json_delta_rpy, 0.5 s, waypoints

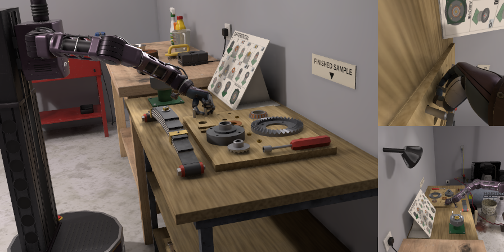R 662 -281 27, 12 -66 -74, 98 17 0, 2, tips 15 27 89, 15 46 92, 5 36 62, -8 34 55, -17 33 50. Base. Camera 528 -1906 514, 4 95 -31, 100 -6 -7

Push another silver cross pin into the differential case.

{"arm": {"position": {"x": -0.7, "y": 0.0, "z": -0.1}, "rotation": {"roll": 0.1, "pitch": 0.0, "yaw": 0.0}, "grip": 0.00, "thumb": {"thumb_x": 0.9, "thumb_y": 7.9, "thumb_z": -2.7}, "index": {"index_x": 2.0, "index_y": -7.1, "index_z": -4.3}, "middle": {"middle_x": 0.1, "middle_y": 0.0, "middle_z": -5.2}, "ring": {"ring_x": 0.1, "ring_y": 0.0, "ring_z": -4.4}, "little": {"little_x": -0.2, "little_y": 0.0, "little_z": -4.0}}}
